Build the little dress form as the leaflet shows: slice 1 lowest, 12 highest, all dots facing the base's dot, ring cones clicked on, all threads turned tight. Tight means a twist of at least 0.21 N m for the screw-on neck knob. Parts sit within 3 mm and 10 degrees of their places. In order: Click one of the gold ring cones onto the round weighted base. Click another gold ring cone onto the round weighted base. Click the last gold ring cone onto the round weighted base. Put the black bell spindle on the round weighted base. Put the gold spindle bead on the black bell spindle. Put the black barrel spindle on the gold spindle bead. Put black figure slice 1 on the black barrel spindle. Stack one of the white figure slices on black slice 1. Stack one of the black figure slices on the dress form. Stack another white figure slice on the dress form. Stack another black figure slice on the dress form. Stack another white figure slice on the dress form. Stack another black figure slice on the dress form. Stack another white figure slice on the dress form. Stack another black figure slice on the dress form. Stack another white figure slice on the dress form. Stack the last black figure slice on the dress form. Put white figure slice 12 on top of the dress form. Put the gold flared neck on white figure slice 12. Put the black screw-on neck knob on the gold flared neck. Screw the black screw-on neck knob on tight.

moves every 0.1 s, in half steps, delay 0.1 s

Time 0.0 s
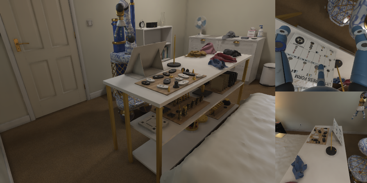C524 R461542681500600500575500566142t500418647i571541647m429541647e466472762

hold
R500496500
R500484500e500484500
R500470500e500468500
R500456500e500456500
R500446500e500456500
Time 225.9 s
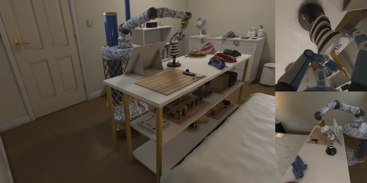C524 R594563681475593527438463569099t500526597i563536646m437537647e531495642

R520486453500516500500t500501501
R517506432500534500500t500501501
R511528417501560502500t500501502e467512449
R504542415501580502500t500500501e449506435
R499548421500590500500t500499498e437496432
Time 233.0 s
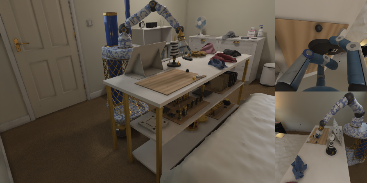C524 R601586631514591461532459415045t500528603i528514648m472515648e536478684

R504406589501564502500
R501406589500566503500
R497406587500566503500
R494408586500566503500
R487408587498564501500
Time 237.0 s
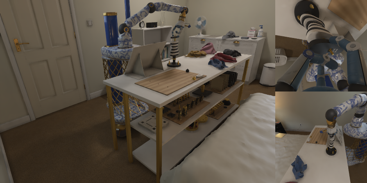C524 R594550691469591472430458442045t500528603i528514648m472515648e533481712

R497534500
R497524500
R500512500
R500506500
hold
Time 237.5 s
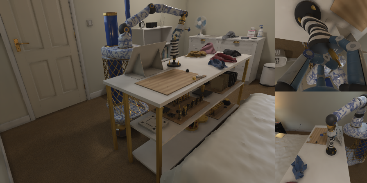C524 R594557691469591472430458442045t500528603i528514648m472515648e534484713

hold
Ri511507501m488507501
Ri513508502m487508502
R499500498i513508502m486508502
Ri514508501m486507501
Ri513508500m486508500
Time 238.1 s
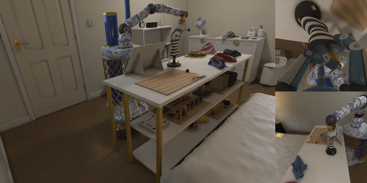C524 R594557691469591472430458442062t500528603i538521650m461522650e534484713

Ri511508499m489507499
Ri509507498m491506498
Ri508506497m493505497
Ri507504498m494504498
Rm496502498
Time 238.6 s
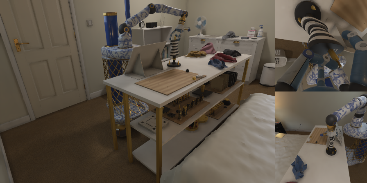C524 R594557691469591472430458442086t500528603i554531648m446531649e534483713

Rt500500499
Rt500500498i501501499
R501498502
R508490507
R514478509t500499498
R514464492500498500500
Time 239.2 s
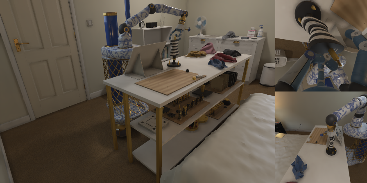C524 R595556691469591472430458442092t500528601i558534647m442533647e535484712

R509454466502494499500
R498458427502482499500t500499498
R488472397500468500500t500499498
R485490379500456500500
R491502370500448500500
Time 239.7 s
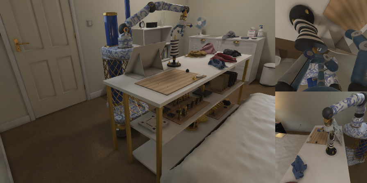C524 R596547679473591469438459433092t500527598i558534646m442533647e533479707

R504514368500442500500
R516524371500438500500t500501501
R527536378502436499500
R533548383500434497500t500501501
R534562388500436497500t500501502
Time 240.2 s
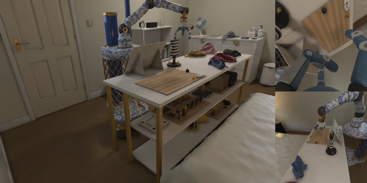C524 R599552646490592461479460411092t500527598i558534646m442533647e531472695

R531574395500438497500t500500501
R529586401500440497500t500499498
R527594405500442497500t500499498
R525600409502448499500t500499498
R523604413502452499500t500499499
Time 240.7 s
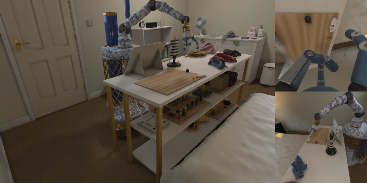C524 R607572619511592462528461412092t500527597i558534646m442533647e536479676

R524606418500456497500
R523608421500460497500
R524604428500468497500
R523596438500474497500t500501501
R518576457500484497500
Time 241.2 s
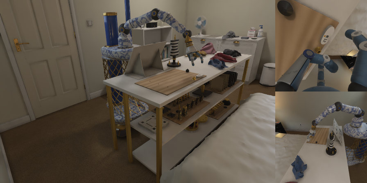C524 R614599598522593470558462428091t500526596i558534646m442533647e540499653

R511556474t500501501
R507530490t500501502
hold
hold
Rt500499498
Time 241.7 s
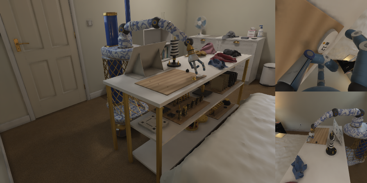C524 R617611592525593472563462432092t500527599i558534646m442533647e540514647

R500502500
R500516500
R500530500t500499499
R500538500
R498536501
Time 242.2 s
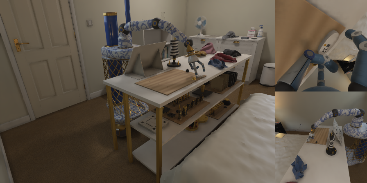C524 R617614592525593471563462432092t500526597i558534646m442533647e540516647

R500522500
Rt500501501
hold
Rt500501501
Rt500501501i492495500m508496500
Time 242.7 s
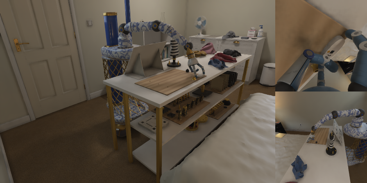C524 R617619592525593471563462432092t500527597i558534646m442533647e541520646

Rt500501502i489493501m510494501
Ri490494501m510494501
Rt500499498i493496500m508496500
Rt500499498i493496499m508496499
Ri491496499m509497499
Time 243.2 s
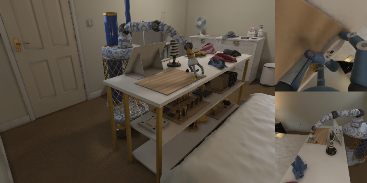C524 R617619592525592471563462432078t500527598i550528647m450528647e541520646

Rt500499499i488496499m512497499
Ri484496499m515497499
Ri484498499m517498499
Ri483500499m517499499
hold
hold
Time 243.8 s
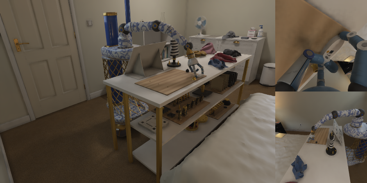C524 R617619592525592471563462432076t500526596i549527646m451527646e541520646

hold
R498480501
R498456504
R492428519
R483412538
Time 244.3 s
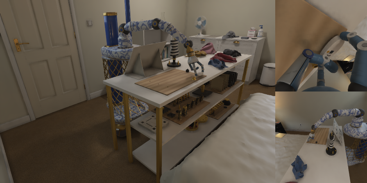C524 R617613593525592471563462432076t500526596i549527646m451527646e541516647

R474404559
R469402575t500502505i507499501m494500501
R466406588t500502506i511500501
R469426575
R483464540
